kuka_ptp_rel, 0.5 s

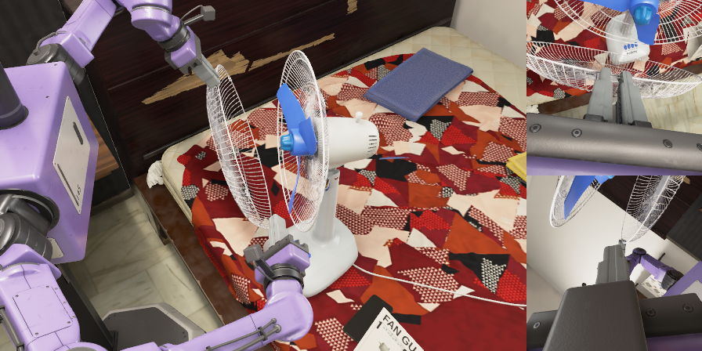R joints 107 65 51 98 32 -67 40, 510 -166 568, 7 99 -10, -74 -2 -68, 0. L joints 111 68 98 137 51 115 31, 417 206 654, 47 1 -88, 1 -100 -1, 11. Torso joints 835. Base. Camera 453 -767 1361, 4 68 -73, 99 -13 -6

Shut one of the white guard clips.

R: PTP_REL {A1 0.01, A2 -0.01, A3 0.00, A4 0.03, A5 -0.02, A6 0.05, A7 -0.01}
R: GRIP(1.0)
L: PTP_REL {A1 4.19, A2 -10.35, A3 -0.63, A4 -2.68, A5 -6.37, A6 2.01, A7 6.97}
L: GRIP(0.0)
